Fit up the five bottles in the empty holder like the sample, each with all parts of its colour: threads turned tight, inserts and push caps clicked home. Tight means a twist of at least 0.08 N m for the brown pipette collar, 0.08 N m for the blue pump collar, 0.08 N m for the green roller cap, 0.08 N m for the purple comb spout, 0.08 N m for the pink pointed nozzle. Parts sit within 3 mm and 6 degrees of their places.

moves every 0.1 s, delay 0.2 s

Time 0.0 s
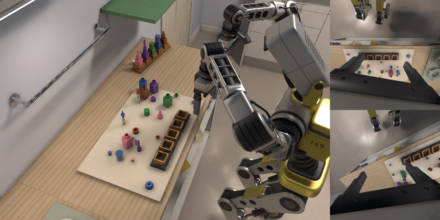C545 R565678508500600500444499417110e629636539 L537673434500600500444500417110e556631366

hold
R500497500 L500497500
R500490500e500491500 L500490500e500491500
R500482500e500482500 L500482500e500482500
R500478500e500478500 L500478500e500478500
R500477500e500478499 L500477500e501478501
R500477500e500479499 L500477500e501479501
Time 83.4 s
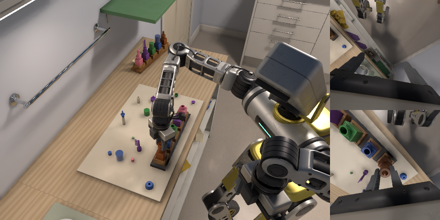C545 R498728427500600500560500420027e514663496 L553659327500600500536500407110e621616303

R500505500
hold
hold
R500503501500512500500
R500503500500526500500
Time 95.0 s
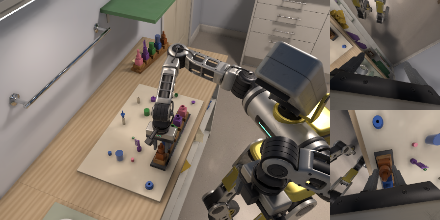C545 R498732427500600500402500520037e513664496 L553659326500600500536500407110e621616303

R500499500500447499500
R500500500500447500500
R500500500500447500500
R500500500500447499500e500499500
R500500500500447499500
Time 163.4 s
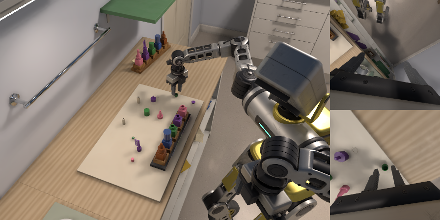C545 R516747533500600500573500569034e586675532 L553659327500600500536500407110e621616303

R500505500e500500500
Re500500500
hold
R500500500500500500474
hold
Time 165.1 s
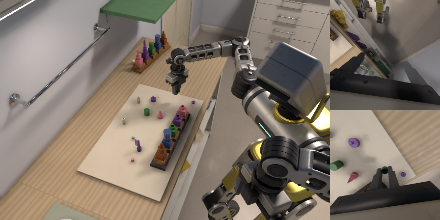C545 R515736519500600501573500568017e586675532 L553659327500600500536500407110e620616303

R495486445e467498500
R495486444
R495486444
R495486445
R495489446
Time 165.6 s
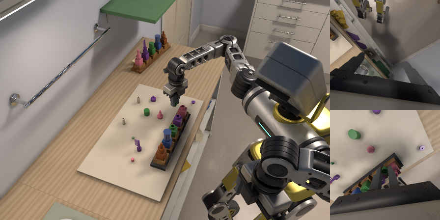C545 R512727488500600500573500569017e569673532 L553659327500600500536500407110e621616303

R495494450
R497504464
R498511480
R499509492499499501500
hold
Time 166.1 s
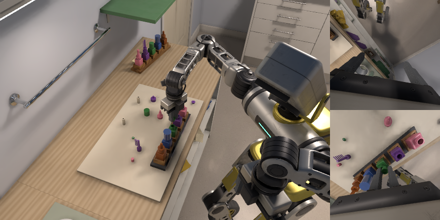C545 R510724461500600500573499569017e544669524 L553659326500600500536500407110e621616303

R500500500500500500500
hold
hold
hold
hold
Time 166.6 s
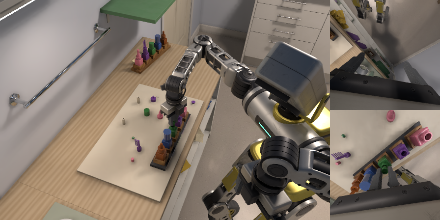C545 R510726459500600500572500569017e542669523 L553659327500600500536500407110e621616303

R500501500
R499503500
R499505500
R500505500
R500505500
R500505500
R500505500
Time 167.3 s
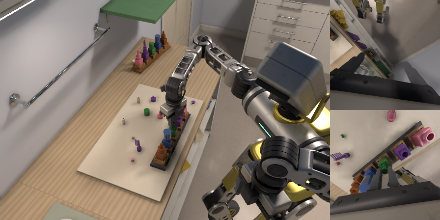C545 R510728459500600500572500569017e542669523 L553659327500600500536500407110e621616303

R500505500
R500505500
R500506500
R500508500
R500509501
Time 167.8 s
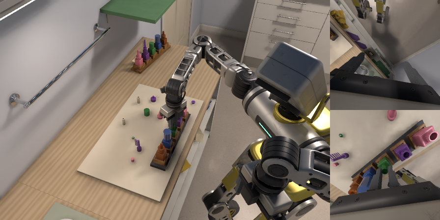C545 R510730459500600500572500569017e541670523 L554659326500600500536500407110e621616303

R500510501
hold
hold
R500505501
R500500501500500500514
hold
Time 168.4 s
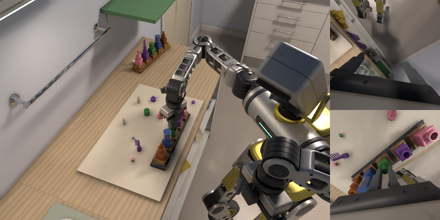C545 R510730459500600500572500569017e541670523 L554659326500600500536500407110e621616303

R500500500
hold
hold
hold
R500494500
R499488500500500500497
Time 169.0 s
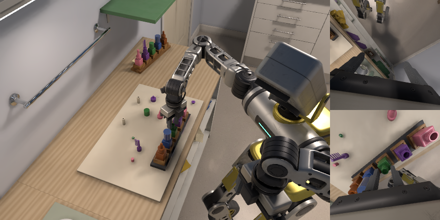C545 R510730459500600500572500569031e542670523 L553659327500600500536500407110e621616303

R492485500
R482487500
R468499500
R458511500
R454519500e476497483 Le501500500
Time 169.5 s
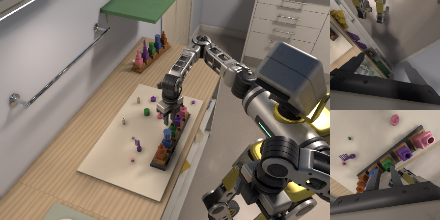C545 R504724459499600500572501569028e540669522 L553659327500600500536500407110e621616303

R452522500500499500500
R452522500
R453523500
R457525500
R464526500
